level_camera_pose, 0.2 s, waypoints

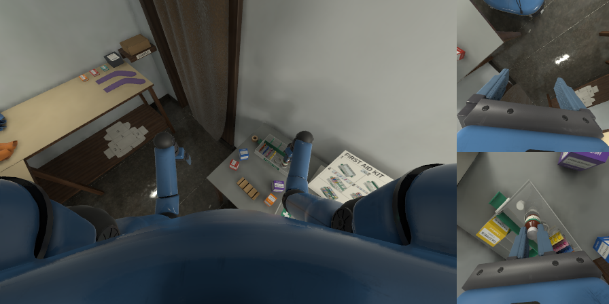R 363 837 397, 0 100 0, -95 0 -32, 21. L -259 742 333, -1 100 4, -100 -1 -3, 94. Base. Camera 938, 0 88 47, 100 0 0
R591709349500600500405500468021 L435686333499600504400499497094 B500500500

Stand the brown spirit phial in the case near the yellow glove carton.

R591710349500600500405500470017 L435685333
